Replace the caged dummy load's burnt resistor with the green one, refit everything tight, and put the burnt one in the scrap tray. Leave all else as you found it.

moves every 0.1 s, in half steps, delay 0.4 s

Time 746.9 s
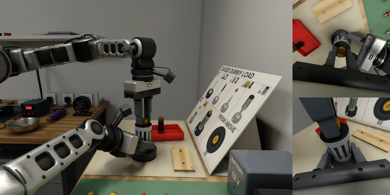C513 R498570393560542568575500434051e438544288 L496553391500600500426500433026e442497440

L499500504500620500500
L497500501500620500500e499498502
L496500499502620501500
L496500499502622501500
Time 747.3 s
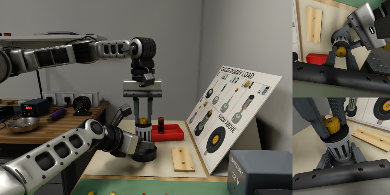C513 R498570393560542568575500434051e438544288 L496553391500600500401500515026e442499440

L496500500502622501500
L496500500502622501500
L497500503501622503500
L499500502499614502500
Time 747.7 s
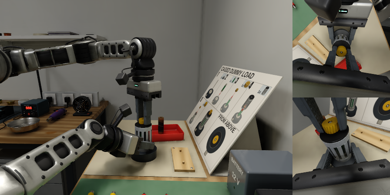C513 R498570393561542568574500433051e438544288 L496553391501600500448500586026e442499440

L499502502500570500500
hold
hold
L499502502502504501500
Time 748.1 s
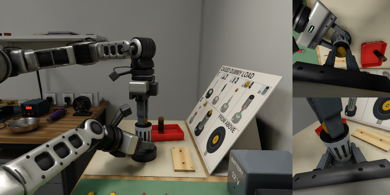C513 R498570393561542567574500433051e438544289 L496553391500600500535500594026e443500440

hold
hold
L499502502500502500525
hold
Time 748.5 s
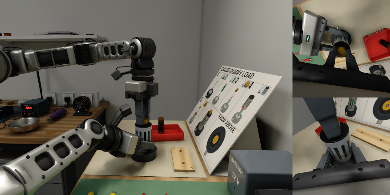C513 R498570393561542567574500433051e438544289 L496553391500600500552500585025e443501440

hold
hold
R500504500500498500529 L500498500
L500488500
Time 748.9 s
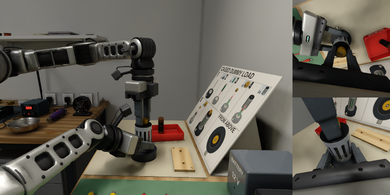C513 R498570393561542567574500433051e438544289 L496553391500600500553500585046e443501440

R500502500 L500476500
R494492493 L501464503501500498500
R486486486 L501460509500498494500
R476476472 L502468522497494484500
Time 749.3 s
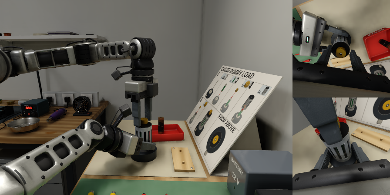C513 R498571393561542568574500433074e438544289 L496553392500600500554500584050e443501440

R465468461497500501500 L504480534496492477500
R459454455497504503500e486462452 L508484541495492473500
R460438453493508506500 L507484545495492468500
R466430455490510509500 L505484549495490468500
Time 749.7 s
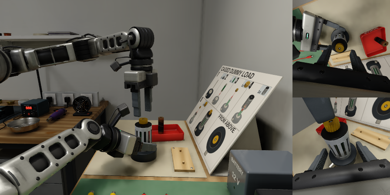C513 R496569390560542568575500434080e437544287 L496545393504600500553498585050e442497441

R470426461489512511500 L505484549495490468500
R474430467489514513500 L507484550495490468500
R478440473489512511500 L507484550495490468500e461494564
R484458481493508508500 L505484549495490468500
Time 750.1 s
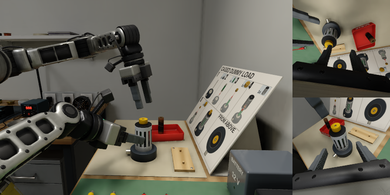C513 R487557380561546564572500431080e434536277 L497541402527596497545490589050e438495457

R490474488496506505500 L505482549496490466500
R496488494 L505482551496490466500
L505482551495490468500
L504484546494492470500
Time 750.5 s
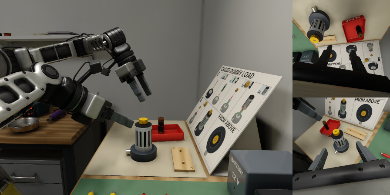C513 R482543373563556554566500424080e435526273 L499537414550587496535484592050e430494472

L502484539495492474500
L502488529496494482500
L502494518498496489500
hold
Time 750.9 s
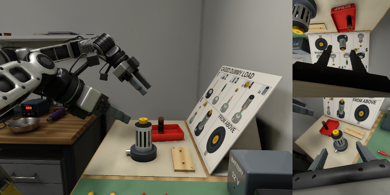C513 R481541372563557553564500423080e436524273 L500533424570571497523480595050e421495484

L499500502501500498500
L500500500
L500500500
hold
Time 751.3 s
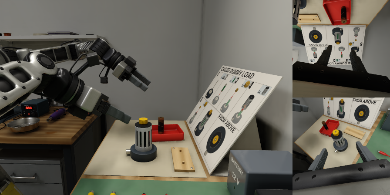C513 R481541372563557553564500423080e436524273 L500531430579562498517481597050e416498490

hold
hold
hold
hold
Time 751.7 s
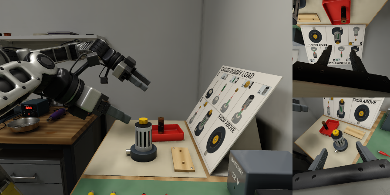C513 R481541372563557553564500423080e436524273 L500531430579561499517480596050e415498490

hold
hold
hold
hold
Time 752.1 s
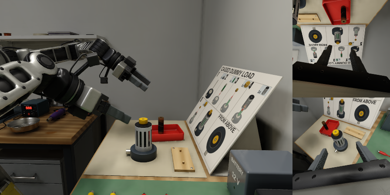C513 R481541372563557553564500423080e436524273 L500531430579561499517480596050e415498490

hold
hold
hold
hold
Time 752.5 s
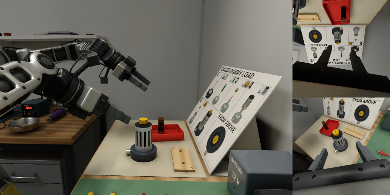C513 R481541372563557553564500423080e436524273 L500531430579561499517480596050e415498490

done
